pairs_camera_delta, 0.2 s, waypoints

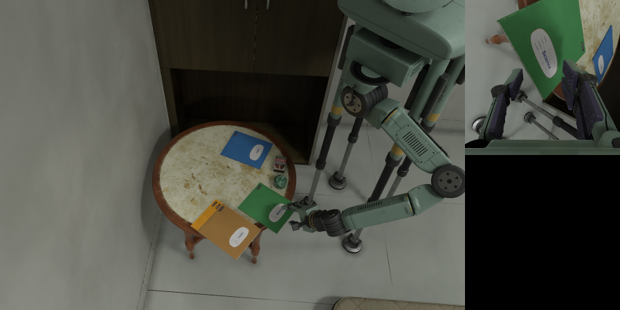R 220 225 1565, -44 2 90, -28 -95 -11, 56. Base. Camera 1933, 0 -62 -79

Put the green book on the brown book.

position x=+12 y=+13 z=+1 rotation rx=+11.4 ry=-8.4 rz=+0.9 grip=-7 | base forward=+0 left=+0 turn_left=+0.0
